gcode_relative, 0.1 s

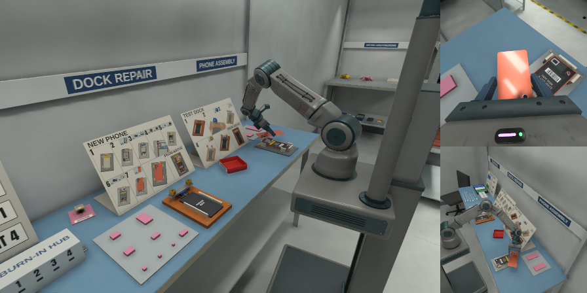R 450 -415 74, -48 -49 -73, -71 70 -1, 75. Camera 47 947 614, 44 -80 -42, -88 -48 -1

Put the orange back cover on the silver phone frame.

G91 G1 X-4.3 Y3.9 Z0.0 A-0.1 B-0.2 C-4.1 S64.8
